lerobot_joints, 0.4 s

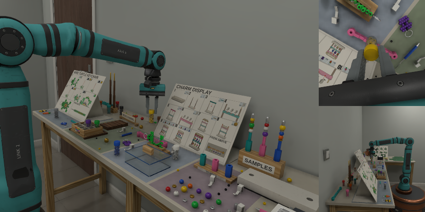R joints 3 -6 106 -1 80 -44, 591 -30 967, 0 -1 -100, -66 75 -1, 24. Base. Camera -167 -714 1233, 74 63 -23, 65 -76 5
{"j1.pos": 2.9, "j2.pos": -6.3, "j3.pos": 105.6, "j4.pos": -0.8, "j5.pos": 80.4, "j6.pos": -44.2, "grip.pos": 22, "forward.pos": 0.0, "left.pos": 0.0, "turn_left.pos": 0.0}

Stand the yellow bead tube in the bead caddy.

{"j1.pos": -12.0, "j2.pos": -8.3, "j3.pos": 107.5, "j4.pos": -0.2, "j5.pos": 80.6, "j6.pos": -29.0, "grip.pos": 0, "forward.pos": 0.0, "left.pos": 0.0, "turn_left.pos": 0.0}
